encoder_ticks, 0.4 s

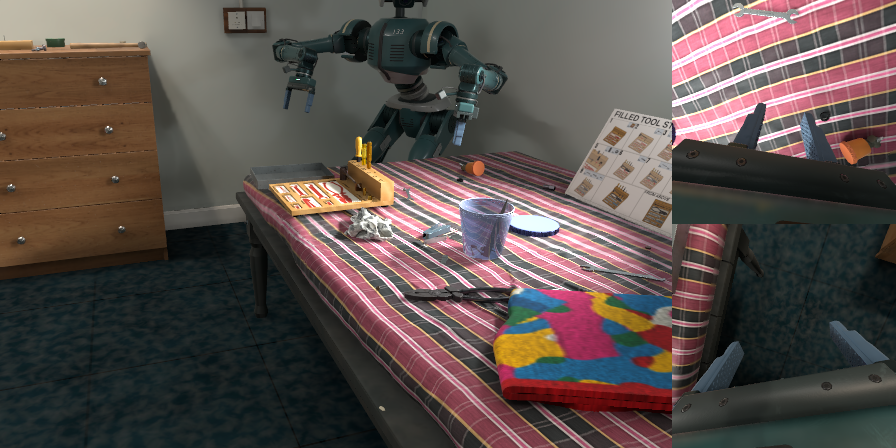R joints 76 53 -83 123 -117 84 -111, 444 -195 178, 34 0 -94, 0 -100 0, 110. L joints 40 63 -22 68 68 -91 -65, 485 562 160, 18 -6 -98, -81 -57 -12, 45. Torso joints 202. Base. Camera 2179 1524 575, -71 -62 -34, -66 75 0
2918,2656,1103,3442,714,3005,790,110,2506,2764,1801,2819,2819,1010,1304,45,202,0,0,2048

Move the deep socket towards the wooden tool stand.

2918,2655,1103,3442,714,3005,790,110,2373,2925,1779,2893,2805,1026,1166,52,202,0,0,2048
